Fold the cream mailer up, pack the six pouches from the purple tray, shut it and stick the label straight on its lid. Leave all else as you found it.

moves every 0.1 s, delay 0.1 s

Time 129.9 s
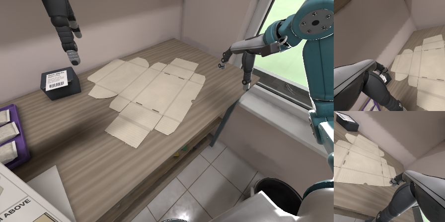C550 R553566342500600500462500593096t515488623i521606624m504606625e605572297 L455531320500600500538500408096t515512623i521394624m504394625e409520268 E477550

hold
E490503
E465509
E431518
E402526
E387530
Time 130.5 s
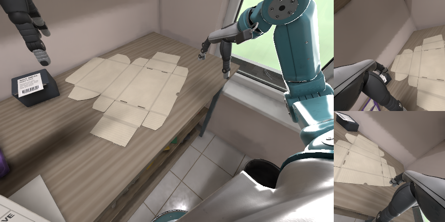C553 R532565350500600500446500584096t515488623i521606624m504606625e591571316 L440530311500600500554500416096t515512623i521394624m504394625e403519251 E467552

E391529
E413523
E447514
hold
hold
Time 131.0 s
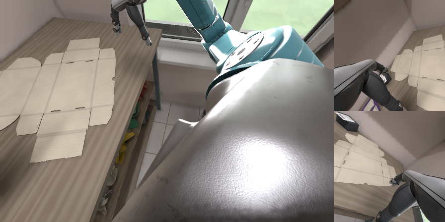C560 R473563353500600500413500550096t515488623i521606624m504606625e542568351 L410528276500600500587500451096t515512623i521394624m504394625e405516206 E439560

hold
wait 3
E502499
E515496
E538491
E567485
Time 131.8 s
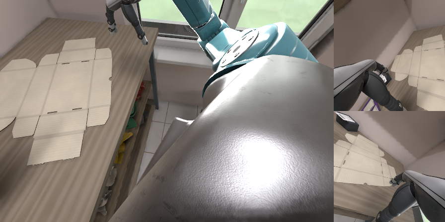C560 R473563353500600500413500550096t515488623i521606624m504606625e542568351 L410528276500600500587500451096t515512623i521394624m504394625e405516206 E439560

E596478
E622472
E642468
E655465
E661464
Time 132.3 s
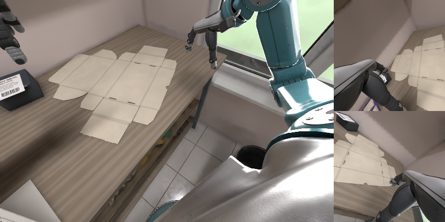C554 R528565351500600500443500582096t515488623i521606624m504606625e589570319 L437530309500600500557500418096t515512623i521394624m504394625e403518248 E465554

E659464
E650466
E633470
E610475
E581482
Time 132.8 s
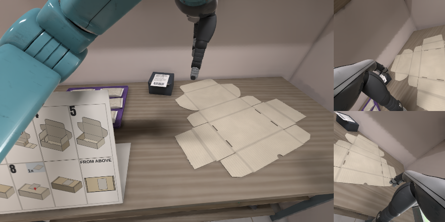C542 R612569278500600500532500595096t515488623i521606624m504606625e623574210 L525534326500600500468500405096t515512623i521394624m504394625e455522317 E518542

E549489
hold
hold
hold
hold
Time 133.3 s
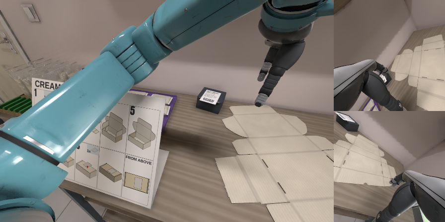C539 R622570243500600500558500582096t515488623i521606624m504606625e613576175 L551535314500600500442500418096t515512623i521394624m504394625e482524325 E535538

hold
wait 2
R500496500e500494496 L500496499
R499490499e500483491 L499489499e499491497
R499482498e499474488 L499482498e498485494
R499477499501500500500e499468488 L499477498e498482493
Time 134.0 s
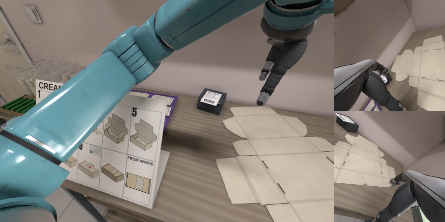C539 R622570244500600500558500582096t515488623i521606624m504606625e613575174 L552535314500600500442500418096t515512623i521394624m504394625e483524325 E535538

R500472500e500465490 L499472499501500499500e500480491
R500474500e500467493 L500474500e500481492
R500477500e499472494 L500478500500500500500e500482493
R500482500e498477495 L500482501e500485494
R501482500e498478496 L500482501e500486494
